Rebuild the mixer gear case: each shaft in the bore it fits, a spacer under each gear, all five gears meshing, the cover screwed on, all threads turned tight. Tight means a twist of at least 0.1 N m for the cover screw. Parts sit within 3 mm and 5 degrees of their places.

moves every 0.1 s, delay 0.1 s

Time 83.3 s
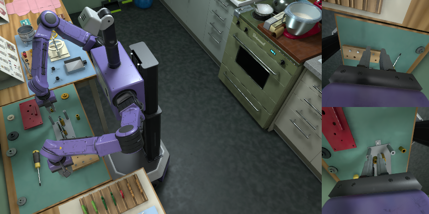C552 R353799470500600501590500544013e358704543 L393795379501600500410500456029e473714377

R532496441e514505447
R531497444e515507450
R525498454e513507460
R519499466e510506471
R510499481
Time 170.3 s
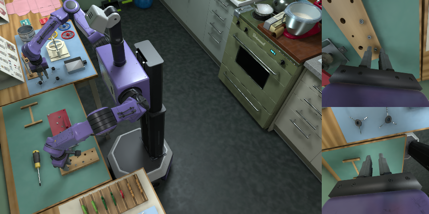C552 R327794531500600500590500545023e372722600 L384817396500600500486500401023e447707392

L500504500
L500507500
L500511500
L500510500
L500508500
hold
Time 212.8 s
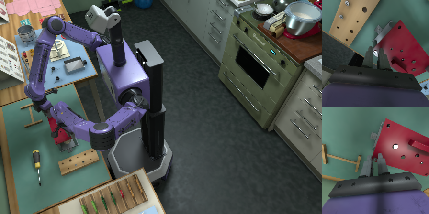C552 R346804468500600500593500463017e364706538 L386804435500600500407500536017e446717385

R500500500499432500500 L500500500500430500500e499476517
R499500501500432500500 L500500500500430500500
R500500501500432500500 L500500500500429500500e499475521
R500500500500432500500 L500500500500430500500
R500500500500432500500e485525512 L500500500500430500500
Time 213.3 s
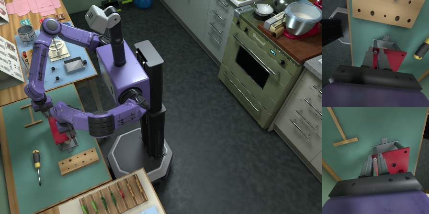C552 R346804468500600500587500549017e358714543 L386804435500600500414500448017e445709391

R499500500500432500500 L500500500500430500500
R499500500500432500500 L500500500500429500500e498474531
R499500500499432500500 L500500500500429500500
R500500500499432500500e490523509 L500500500500430500500
R500500500499432500500 L500500500500430500500
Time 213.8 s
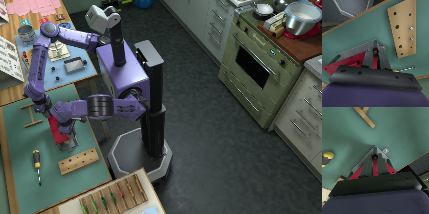C552 R346804468500600500507500600017e352724548 L386804435500600500500500400017e444698404

R500500500500432500500e491526507 L499500500500430500500
R500500500500432500500 L499500500500430500500
R500501500500432500500 L499500499500430500500e497487538
R500501500500432500500 L500500499500430500500
R500501500500431500500 L500500499500430500500
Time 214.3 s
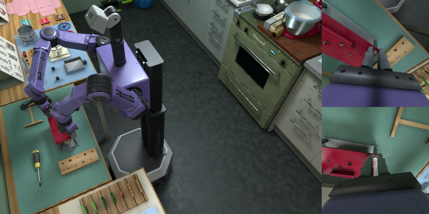C552 R346804468500600500421500561017e349734550 L386804435500600500585500447017e443689421

R500500500500431500500e496521503 L500500500500430500500
R500500500500432500500 L500500500500430501500
R500500500499440500500 L500500500500439500500e498497532
R500500500500460500500 L500500500500460500500
L500500500500481500500
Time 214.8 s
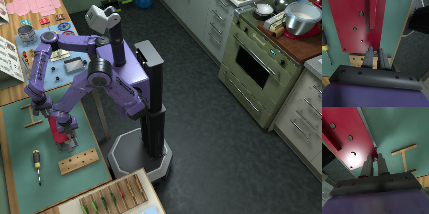C552 R346804468500600500405500468017e347742551 L386804435500600500590500543017e442687437

hold
hold
hold
R500500500500500500483 L501500500500500500483
hold
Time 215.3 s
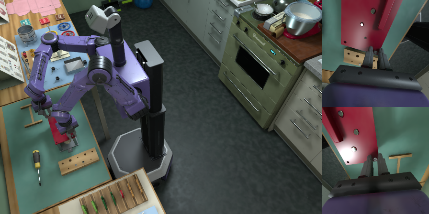C552 R346804468500600501412500453017e347743551 L386804435500600500581500558017e442687439

hold
hold
R500500500500502500500 L500500500500502500500
R500500500500518500500 L500500500500519500500
R500500500500540500500e501491500 L500500500500541500500
R500500500500558500500 L500500500500559500500
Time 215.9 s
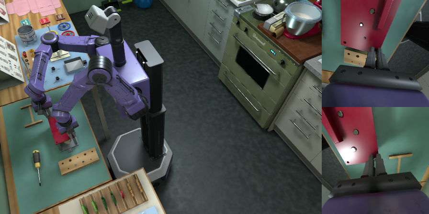C552 R346804468500600500410500456009e347743551 L386804435500600500584500554009e442687439

R500500500500566500500 L500500500500567500500e503504459
R500500500500567500500 L500500500500570500500
R500500500500568500500e505479497 L500500500500570500500
R500500500500568500500 L500500500500570499500
R500500500500569500500e506479495 L500500500501570499500
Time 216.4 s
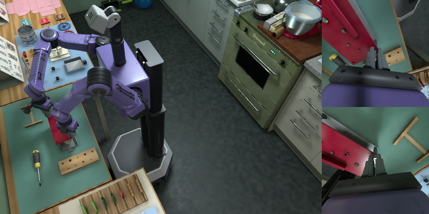C552 R346804468501600500410501543009e348735551 L386804435500600499594500466009e443688424

R500500500500568500500 L500500500501570499500
R500500500501568500500e507479494 L500500500501570500500e503520457
R500500500501568500500 L500500500500570500500
R500500500501569500500 L500500500500570500500e504525460
R500500500500569500500 L500500500500570500500
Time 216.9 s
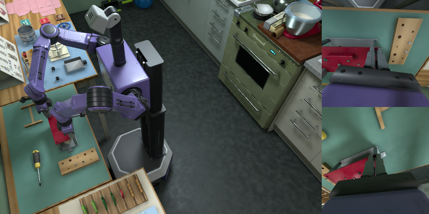C552 R346804468500600500486500599009e351726549 L386804435500600500520500402009e444695407

R500500500500568500500e511477491 L500500500500570500500
R501500500500568500500 L500500500500570500500
R501500500500568500500e513478488 L500500500500570499500e502529471
R501500500500569500500 L500500500500570499500
R501500500500568500500 L500500500500570500500
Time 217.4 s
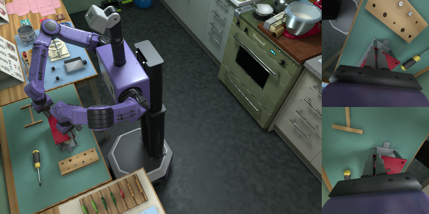C552 R346804468500600500576500566009e356716545 L386804435500600500427499431009e445706393

R501500500500568500500e518478484 L500500500501570500500e502527479
R501500500500568500500 L500500500501570500500
R501500500500568500500 L500500500500570500500e501527482
R501500500500568500500 L500500500500570500500
R501500500500569500500e523482480 L500500500500570500500
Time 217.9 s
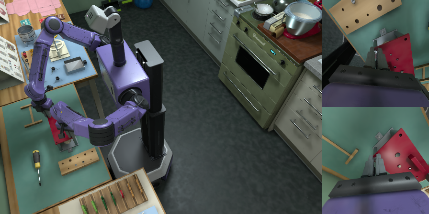C552 R346804468500600500596500473009e364707538 L386804435500600500403500526009e445718385

R501500500500569500500 L500500500500570500500
R501500500500568500500 L500500500500570500500
R501500500500568500500 L500500500501570500500e501523490
R501500500500568500500 L500500500501570500500
R501500500500567500500 L500500500501569500500
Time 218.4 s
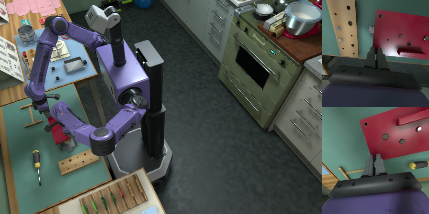C552 R346804468500600500530500405009e374699530 L386804435500600500471500596009e445727380

R500500500500551500500e518495484 L500500500500553500500
L501500500500531500500
R500500500500511500500
L500500500
hold
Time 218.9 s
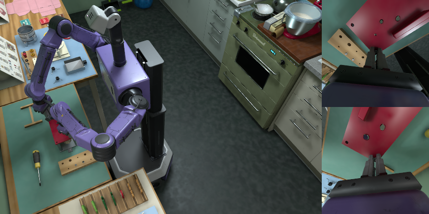C552 R346804468500600500467500406010e381697524 L386804435500600500536500593010e446732378

hold
R500500500500500500513 L500500500500500500513
hold
hold
hold
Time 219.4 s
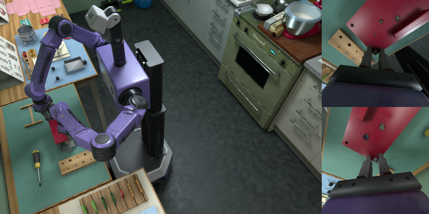C552 R346804468500600500466500406023e381697524 L386804435500600500537500593022e446732378

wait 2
R500494500 L500496500
R499488501 L500492500
R498479505500498500500 L500484500
R497475512500495500500 L500478500e504493500
R494479524500489500500 L500479501
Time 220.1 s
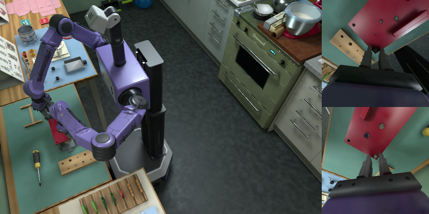C552 R346800469500600500467500406023e382696525 L386801434500600500537500593022e446731378

R490487535500483500500 L500483501500497500500
R487495544501479500500 L500491501500480500500
R485498548501477500500 L499496500500461500500
R485499549501476500500e489499545 L500499500500447500500
R485499550500476500500 L500500500500441500500
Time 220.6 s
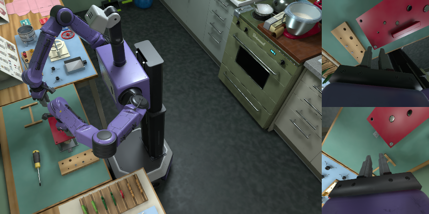C552 R341795484500600500492500400023e381692539 L386796435500600500511500599022e447727379

R485499550500476500500 L501499500500440500500e502482508
R485498550500477500500 L500499500500439500500
R485499550501477500500 L500500500500439500500
R485499549501477500500 L500500500500439500500e501480511
R485499549501476500500 L501500500500439500500
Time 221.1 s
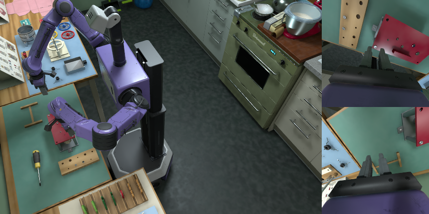C552 R335795505500600499526499404023e377693559 L386796435500600500431500573022e448719382

R485499549501476500500e499514548 L501500499500442500500
R485499549501477500500 L505501492500456499500
R486499547501478500500 L510502482500472499500
R488499539501482500500 L518508467500481500500
R492499528501487500500 L524516454500482500500e539516478
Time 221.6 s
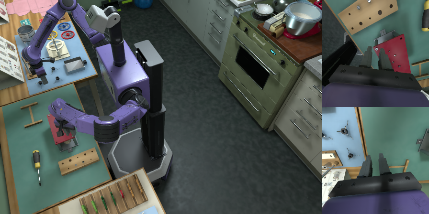C552 R329794525500600499557499418023e377698579 L388796431500600500401500514022e451712386

R496499515501492500500 L528527447500480500500e542524476
L529535446500479500500e542529477
L527540451499481499500e536529481
L522541459499484499500
L515535473499489499500
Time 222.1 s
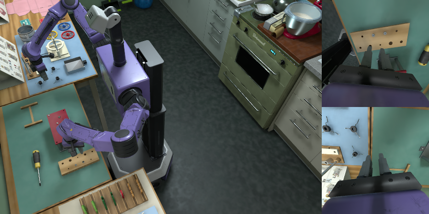C552 R327794531500600500565500424023e378701585 L399808411500600501401500486022e468721377

L508527485
L503516494
hold
hold
hold
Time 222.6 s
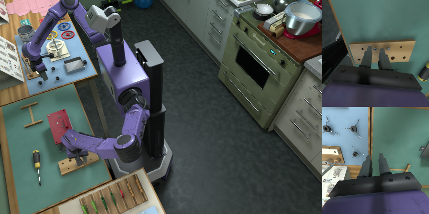C552 R327794531500600500565500424023e378701585 L401817405500600500402500479022e471727374

L501503500
L501507500
L501510500
L500511501
hold
L500504500
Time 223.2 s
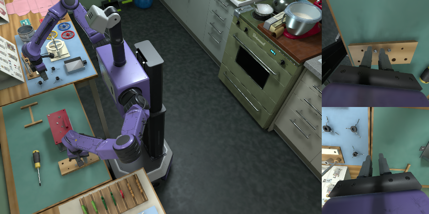C552 R327794531500600500565500424023e378701585 L402820405500600500402500479022e470727374

L500501500
hold
hold
L500500500500500500477
hold
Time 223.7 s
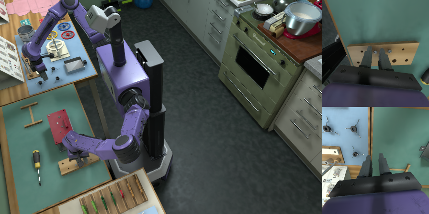C552 R327794531500600500565500424023e378701585 L402821405500600500402500479020e469728374

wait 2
L500499500
L500493500
L499485501
L497473506500499500500e506493502
L494464513500498500500e501485506
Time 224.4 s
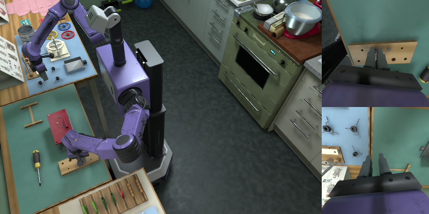C552 R327794531500600500565500424023e378701585 L401818405500600500402500479009e470727374

L487460526500497500500e488476511
L480461539500496500500e473467518
R499500501 L475464549500495500500e462465523
L472467554500494500500e458466527
L471472557501494500500
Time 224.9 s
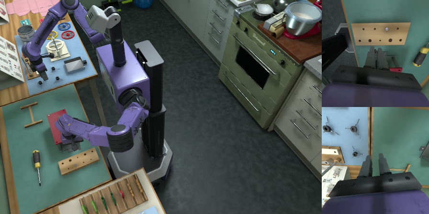C552 R327794531500600500565500424023e378701585 L395802419500600499404500474009e464717379

L470477558501494500500
L469484560501494500500
L468489562501494501500e452484540
L468495563501494501500e452490542
L468498564501494501500e453495544
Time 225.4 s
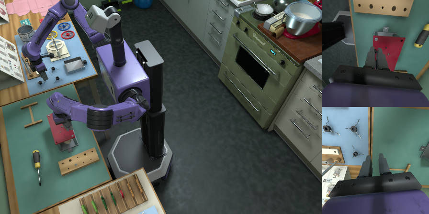C552 R327794531500600500565500424023e378701585 L381794446500600499407500464009e440705398

L468500563501494500500e455499547
L468502562501494501500e458503549
L469506559501494501500e462507548
L472510554501495501500e466510544
L480513540501496501500
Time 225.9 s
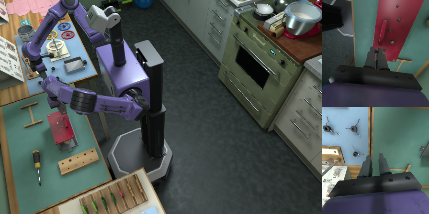C552 R327794531500600500565500424023e378701585 L369795469501600499410500457009e426705414

L487513525
hold
hold
hold
L500501500
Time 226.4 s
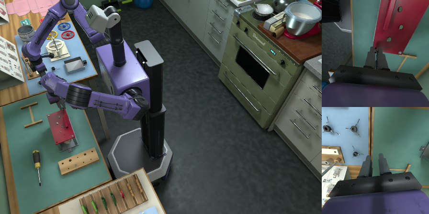C552 R327794531500600500565500424023e378701585 L365799477500600500411500455009e419708424

hold
hold
hold
L500501499
L500503499
L500505500
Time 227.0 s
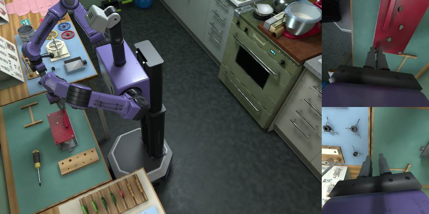C552 R327794531500600500565500424023e378701585 L365799477500600500411500455009e419708424

L500507500
L500509500
L501509500
L501508500
L501506500
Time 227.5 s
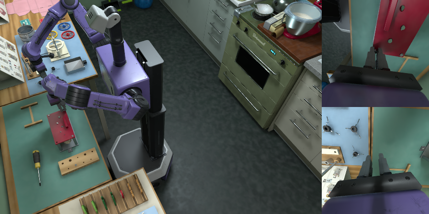C552 R327794531500600500565500424023e378701585 L365802477500600500411500455009e418709424

hold
hold
hold
L500501499500500499514
hold
L500501500
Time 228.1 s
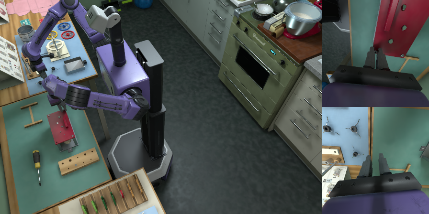C552 R327794531500600500565500424023e378701585 L365803477500600500411500455023e417709424

hold
hold
hold
hold
L500494499
L501487498
